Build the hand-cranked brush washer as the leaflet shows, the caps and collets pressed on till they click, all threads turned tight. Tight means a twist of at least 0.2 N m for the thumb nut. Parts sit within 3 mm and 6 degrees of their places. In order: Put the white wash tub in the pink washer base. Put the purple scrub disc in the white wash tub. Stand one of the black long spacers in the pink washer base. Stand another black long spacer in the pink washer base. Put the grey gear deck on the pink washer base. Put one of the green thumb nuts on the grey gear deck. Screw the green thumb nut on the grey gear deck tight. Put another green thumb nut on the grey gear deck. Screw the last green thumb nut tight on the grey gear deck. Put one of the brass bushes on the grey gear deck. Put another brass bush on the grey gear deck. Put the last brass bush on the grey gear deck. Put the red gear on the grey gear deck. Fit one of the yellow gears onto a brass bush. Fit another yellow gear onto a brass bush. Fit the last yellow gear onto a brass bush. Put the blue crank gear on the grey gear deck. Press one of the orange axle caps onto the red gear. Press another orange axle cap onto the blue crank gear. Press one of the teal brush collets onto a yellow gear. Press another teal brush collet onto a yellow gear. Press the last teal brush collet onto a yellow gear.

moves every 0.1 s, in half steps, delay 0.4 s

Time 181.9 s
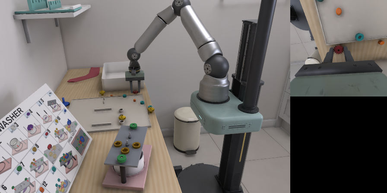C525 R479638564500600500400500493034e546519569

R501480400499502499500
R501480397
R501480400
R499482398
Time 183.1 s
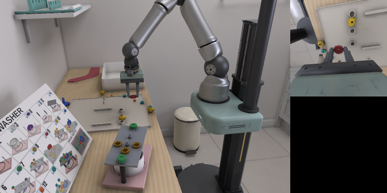C525 R479620502500600500400500494034e539505539

R499480398
R498482400
R501482400e467518456
R501480400e469520454
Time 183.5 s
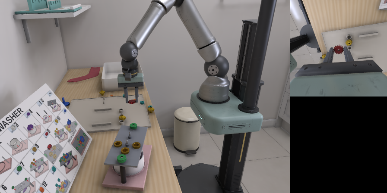C525 R479615480500600501400500495034e533505529

R501480400e470520447
R501480397500502500500e471522443
R499482398
R499482398
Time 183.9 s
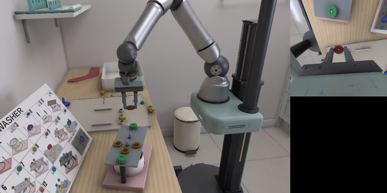C525 R479611457500600500400500495034e527508519

R499482398499500501500
R501484400
R501492408
R501512429
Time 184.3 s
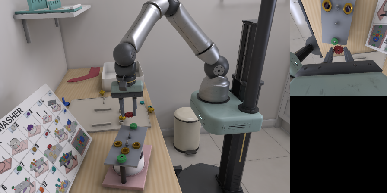C525 R478607434501600501400501496034e520513506

R499530458
R498534482
R500528494
R501516501
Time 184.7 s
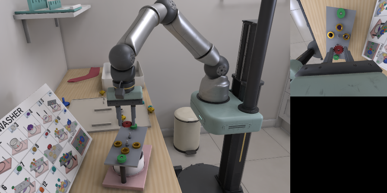C525 R478603412500600500400500496034e515520490

hold
hold
R500500500
hold
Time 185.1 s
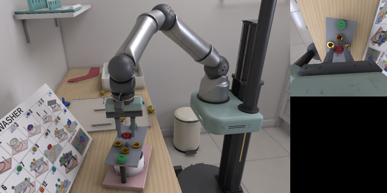C525 R478610406500600500400500496034e513525485

R500504500
R499506499
R499510499
R500510500
R500510500
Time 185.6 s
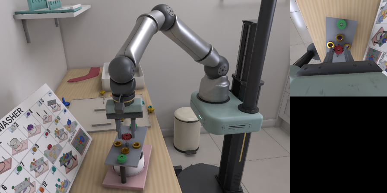C525 R478611406500600500400500496034e513525485

R500510500e492508503
R500512500
R500512500
R500512500
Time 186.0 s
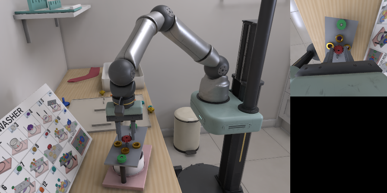C525 R478613406500600500400500496034e512525485

R500512500
R500508500
hold
hold
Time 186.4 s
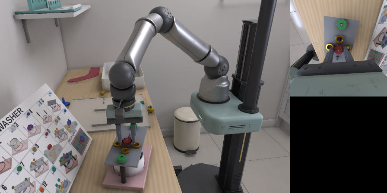C525 R478615406500600500400500496034e511527485

R500500500500500500510
R500500500500500500509
hold
hold
hold
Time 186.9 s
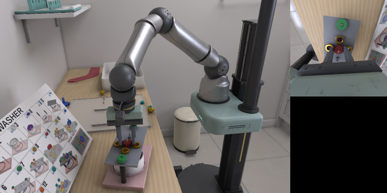C525 R478617406500600500400500496034e511527485

hold
R500472500
R499448507500500500488
R489454539
R476476573
R470492593
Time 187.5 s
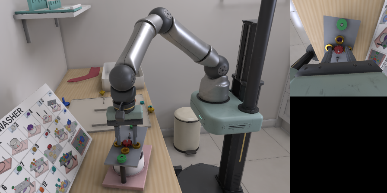C525 R478617406500600500400500496043e511527485

R469504597
R466510600500502500500e502484571
R467512603
R467512603
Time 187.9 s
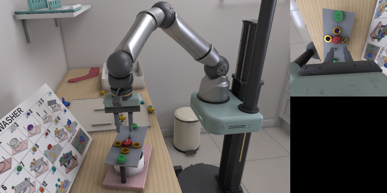C525 R475608414500600500400500496031e514522492

R468512602
R468512602
R466512600
R466512600501502499500
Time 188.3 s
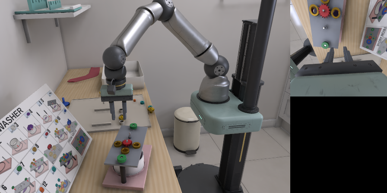C525 R468609437500600500400500496031e515517507

R468512602e505504556
R468512602e505508556
R465512602e506508552
R466510600e506508549
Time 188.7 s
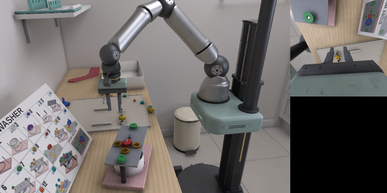C525 R461612460500600500400500496031e518515520

R466512600
R466514600500502500500
R466512600
R468510602
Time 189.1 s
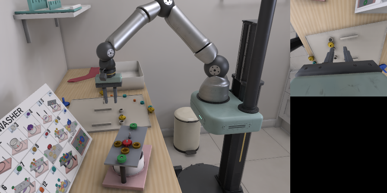C525 R454615483500600500400500497031e519517532

R468512602
R467512603e499528545
R466512600e496532545
R466512600e496532540
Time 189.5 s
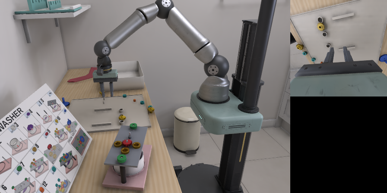C525 R447617505501600500400501498031e520520542

R466512600e494534536
R466512600501502501500e493536534
R466514600
R468516599
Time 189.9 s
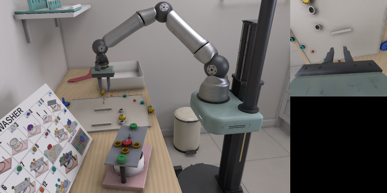C525 R440620528501600500400501498031e519526552

R470520593
R477532569
R486542541
R492538517
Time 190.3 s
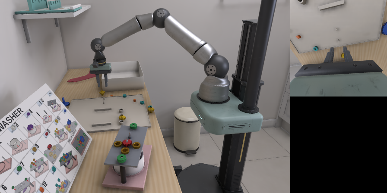C525 R433623551500600500400500499031e517534560

R499530504
R500518500
hold
hold
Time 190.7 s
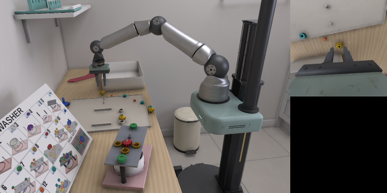C525 R428630567500600500400500499031e514544564

hold
R500510500
R500520500
R500522500
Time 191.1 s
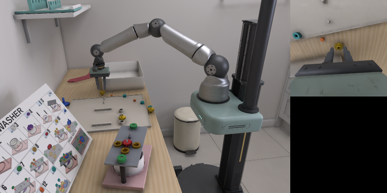C525 R427634567500600500400500499031e513546565

R500518500499500501500
R500512500
hold
hold
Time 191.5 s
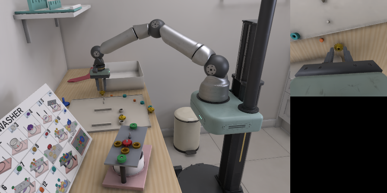C525 R427637567500600501400500499031e512547565

R500500500500500500470
hold
hold
hold
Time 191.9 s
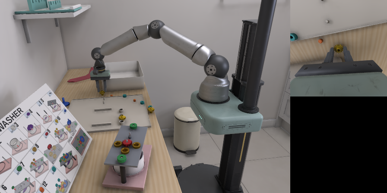C525 R427639567500600500400500499031e512548565

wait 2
R500472500
R503442497
R505426483500502500500e517464494
R510426463
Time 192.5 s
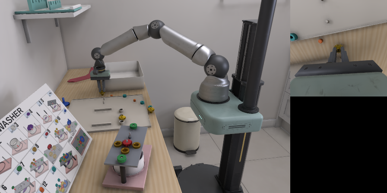C525 R427639568500600500400500499014e512548565

R519442436500504500500
R528462411
R531478400499504499500
R531484397499506499500
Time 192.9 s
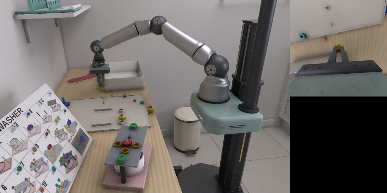C525 R428626565499600500400499500014e515542564

R531488397e507466466
R531488397500504500500e506470464
R532488398e506470462
R531486397499504499500
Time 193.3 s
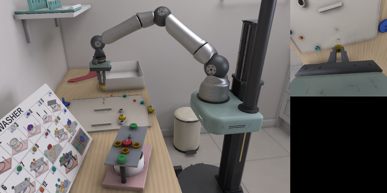C525 R434618545499600500400499503014e519531558

R531486400499504499500
R529488399500504500500
R531486397500504500500
R531486397499504499500
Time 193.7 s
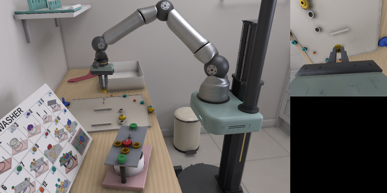C525 R441616522499600500400499506014e520523549

R532488398499504499500e496488458
R532488398500504500500e494492456
R531486397500504500500e493492452
R531486397500504500500e493494449
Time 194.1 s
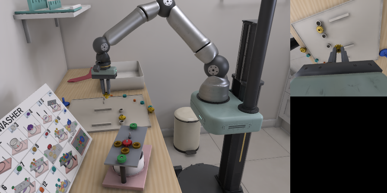C525 R447612499499600500400499509014e521517539

R529488399500504500500
R532488398500504500500
R531486397499504499500
R529486399499504499500
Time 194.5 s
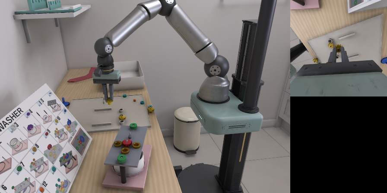C525 R454610476500600500401500513014e520515529

R531488400500504500500
R531488397500504500500
R531488397500504500500e488516442
R531488397500504500500e490520441
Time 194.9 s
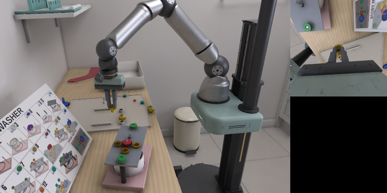C525 R461607453500600500401500516014e518514516

R532486398500504500500e492520435
R531488397499504501500
R529492399499504501500
R528498406500504500500
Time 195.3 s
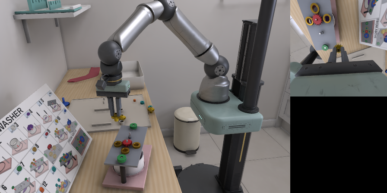C525 R468604430500600500402500519014e516517503

R522514427
R514530456
R506534479
R501530493
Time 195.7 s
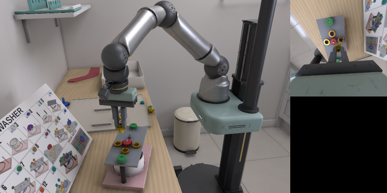C525 R474602407500600500402500522014e515522487

R500518500
hold
hold
R499500501
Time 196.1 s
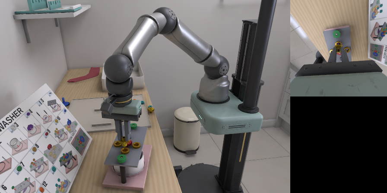C525 R477608398500600500403500523014e514527478

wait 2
R500502500
R500506500
R500508500
R500510500
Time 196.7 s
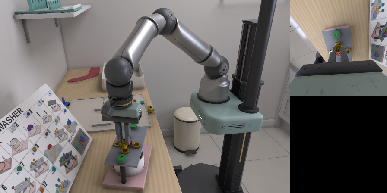C525 R477609398500600500403500523014e513528478

R501512501
R501512501
R500510500
R500512500
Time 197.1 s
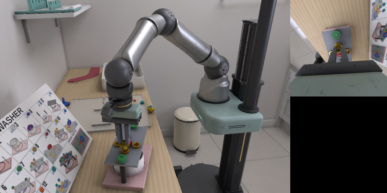C525 R477610398500600500403500523014e513528478

R500512500
R500512500
hold
R500502500
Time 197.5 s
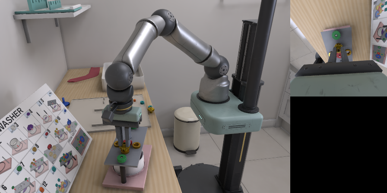C525 R477613398500600500403500523014e513529477

hold
hold
R500500500500500500510
hold
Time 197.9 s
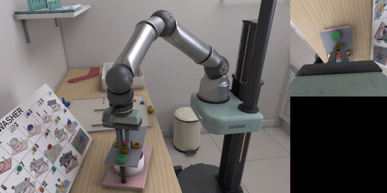C525 R477615398500600500403500523014e512529477

hold
hold
hold
hold
R500474500
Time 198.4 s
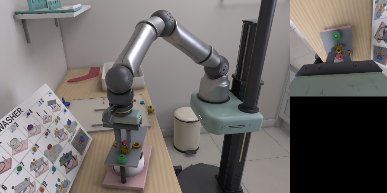C525 R477615398500600500403500523024e512529477

R500450506500504500506e507484512
R497456535500512500500
R490476570500520500500
R487492590500522500500
R486506599500522500500
R485514601501524499500
